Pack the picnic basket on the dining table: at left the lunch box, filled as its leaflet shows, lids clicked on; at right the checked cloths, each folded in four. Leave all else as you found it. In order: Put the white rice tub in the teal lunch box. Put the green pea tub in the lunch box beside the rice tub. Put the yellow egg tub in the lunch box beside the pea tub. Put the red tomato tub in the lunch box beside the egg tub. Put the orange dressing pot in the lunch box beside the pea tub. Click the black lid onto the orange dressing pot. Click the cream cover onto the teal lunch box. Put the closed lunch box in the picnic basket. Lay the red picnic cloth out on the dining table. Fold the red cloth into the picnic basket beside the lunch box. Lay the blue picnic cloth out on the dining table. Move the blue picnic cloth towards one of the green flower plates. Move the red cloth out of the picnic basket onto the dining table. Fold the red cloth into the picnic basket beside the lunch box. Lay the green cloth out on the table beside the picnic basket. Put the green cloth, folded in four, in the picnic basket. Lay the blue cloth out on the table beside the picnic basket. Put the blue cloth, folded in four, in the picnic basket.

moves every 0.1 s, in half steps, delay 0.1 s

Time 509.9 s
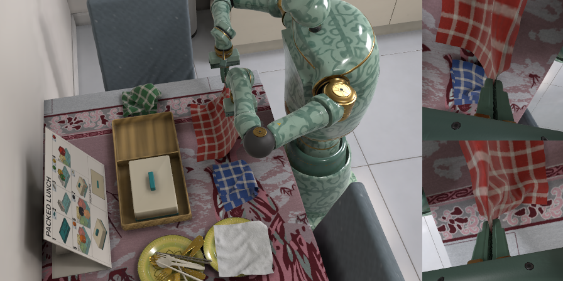C552 R512877618503599486402500481003e514835697 L525871554503599486598500520002e534808490

R525548505 L523546505
R522548505 L523546505
R521546507 L522546505
R517538506 L518538504
R514526503 L512526502
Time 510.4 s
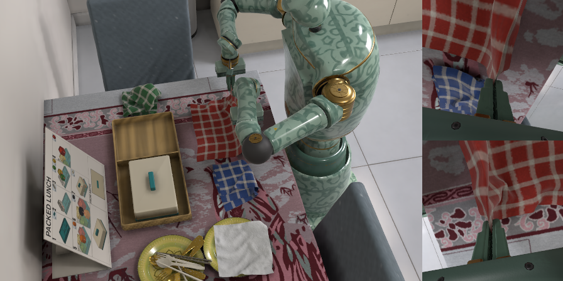C552 R518890619503599486402500481003e519844699 L531883555503599486598500520002e533817491

R508512502 L508512502
hold
hold
L500500500
hold
hold
hold
L500500500
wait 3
R498500500 L494500499
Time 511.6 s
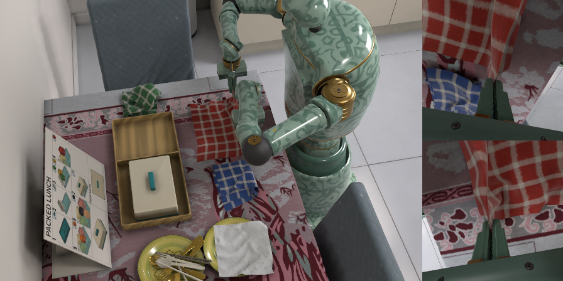C552 R519891620503599486402500481003e520845699 L532885555503599486598500520002e533818491

R492500498 L486498497500502500500
R489498496500502500500 L478498495500504500500
R485498495500504500500 L473498494
R480500496500506502500 L465500493500504502500
R476500497500506502500 L460500494500506502500e497486503
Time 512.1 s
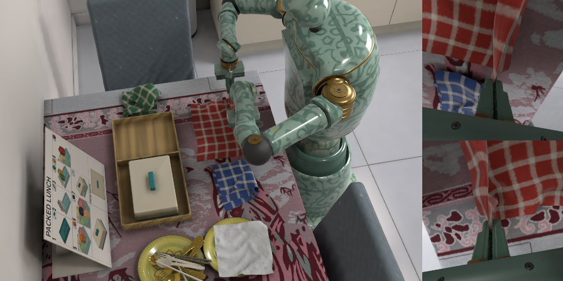C552 R515891619502599486401500483003e519844698 L525885554502599486599500517002e533817491

R474502497500504500500 L458504493500506500500
R474504497500504500500 L458510493500506500500
R475508495500504500500 L458514493
R477510495500504500500 L460516494500504502500
R476512497500506500500e502514492 L462520494500506502500
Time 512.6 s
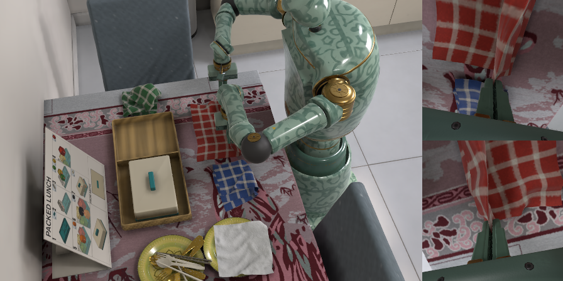C552 R508893618502599486401500487003e518845696 L514888552502599486599500512002e533816492

R476512497 L464522494
R478514497500504502500 L466524495500504500500
R480514498500504502500 L468524495
R482514498 L472522496500504502500
R484514497500502500500 L474524499
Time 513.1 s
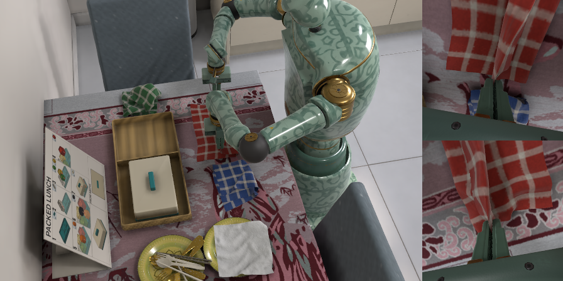C552 R502897617501599486400500491003e519848695 L505895551502599486600500509002e531820495

R486516497500504500500 L476524499500504502500
R486516497500504500500 L478524497
R488514498 L480520498
R490510498500502502500 L484518497500502500500
R494506499 L490512498
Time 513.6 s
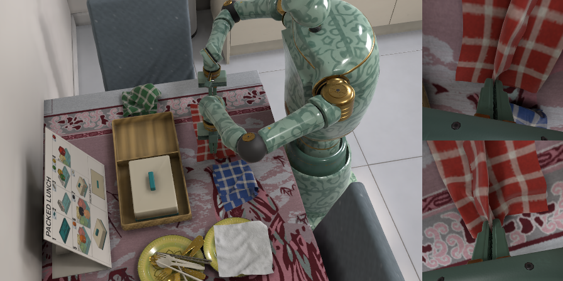C552 R498901616501599486400500493003e519850693 L499901551501599486600500506002e530823497

R496504499500502500500 L494508501
L496504501
hold
hold
hold
hold
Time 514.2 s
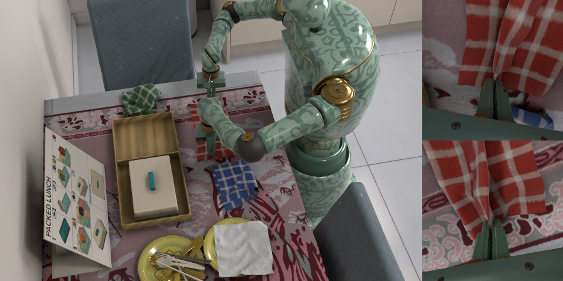C552 R498902616501599486400500494003e519850693 L498902551501599486600500506002e530824498

R500500502500500500530 L500498498500502500530
R500498502500500500537 L500496498500502500537
R498488502 L498488500
R496478499500500500505 L496478499502500500509
R494470499 L496468499
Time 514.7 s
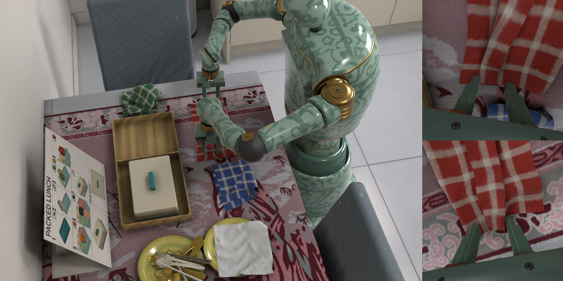C552 R497900616501599486400500494045e518849693 L497900551501599486600500505045e530823497

R494462499500500500505 L498462500500500500505
R494458499 L498458500
R494460499 L496458499
R496466499 L498466500
R498474500 L498476500
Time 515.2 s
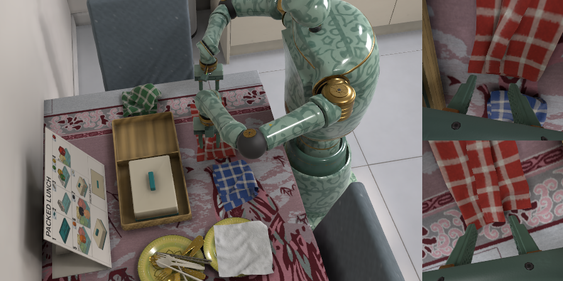C552 R495890616501599486400500494050e515843693 L496890551501599486600500505050e530816496

L500488500
R500496500
hold
hold
R505504495500500500486 L505504507502500502488
R510510490500500502471 L508508512505502503475
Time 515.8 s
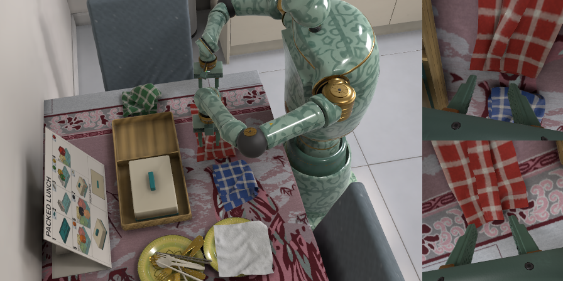C552 R496889616501599486400500494026e514843693 L497889551500599487600501505026e530816496

R517516485501500504500 L510514519507506504500
R522520482503500505494 L513520525509506504495
R523524478505500505500 L514526530511506504500
R525530477505500505500 L516532530511508504500
R523532480503500505500 L515534526511506504500
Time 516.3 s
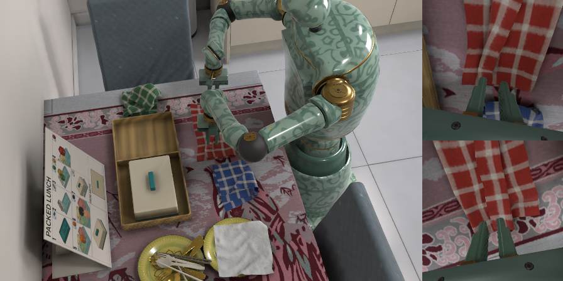C552 R501895611497599489400496494015e514847688 L500895558496600495600503500020e531822496

R517532485501500504500 L512532521509504504500
R512528490 L507528514505504503500
R508524493502500502500 L505524507
R503518497 L503518503
R502512500500500500500 L502512500
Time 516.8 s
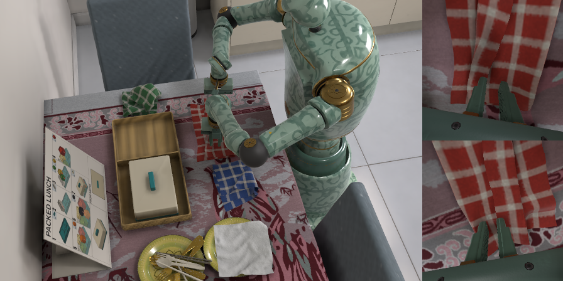C552 R503902608494599491400494494015e515852685 L502902561495600500600505497020e532828496

R502506500
hold
hold
L500500500
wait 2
R500500500 L502500500
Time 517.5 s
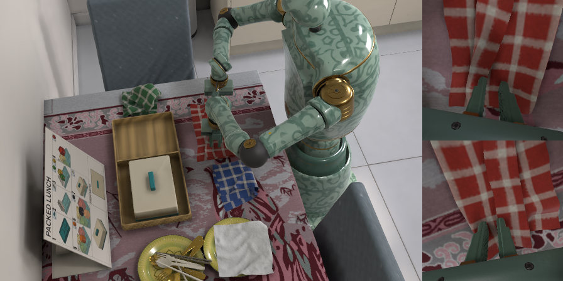C552 R503903608495599490400494494015e515852685 L501903561495600500600505497020e532829496

R500502500 L502502500
hold
R502502500 L500502500
R502502500
R500502500
R500502500 L500500500
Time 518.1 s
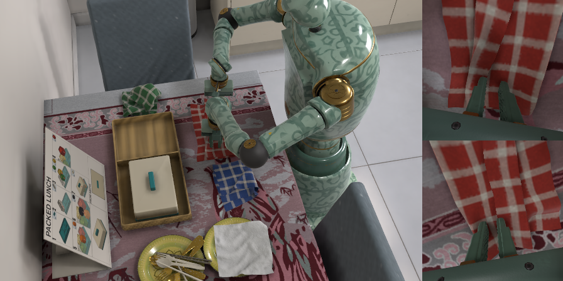C552 R503904608495599490400494494015e516853685 L502904561495600500600505497020e532829496

L500502500
R500502500
hold
hold
hold
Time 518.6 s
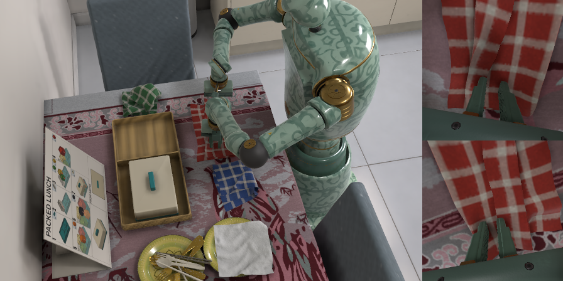C552 R503904608495599490400494494015e516853685 L501904561495600500600505497020e532829496

R502500500 L500502500
R502504500 L500504500
R500508498 L502506500
R500508498 L500508500
R500506500 L500506500
L502504500
